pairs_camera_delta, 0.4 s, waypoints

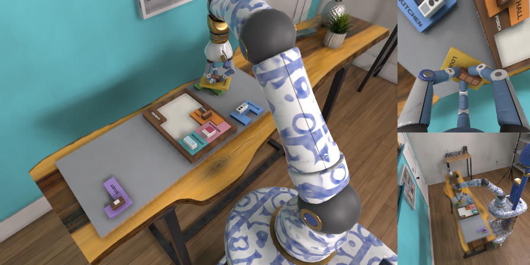R 66 -196 901, 2 63 78, -96 -21 20, 20, tips 0 -17 144, 16 9 144, -16 9 144. Base. Camera 658, -2 -64 -77

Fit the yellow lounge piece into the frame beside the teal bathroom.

position x=-59 y=+75 z=-61 rotation rx=-0.7 ry=-19.7 rz=-24.3 grip=-14 thumb thumb_x=+0 thumb_y=+8 thumb_z=-4 index index_x=-13 index_y=-6 index_z=-7 middle middle_x=+15 middle_y=-5 middle_z=-7 | base forward=+0 left=+0 turn_left=+0.0
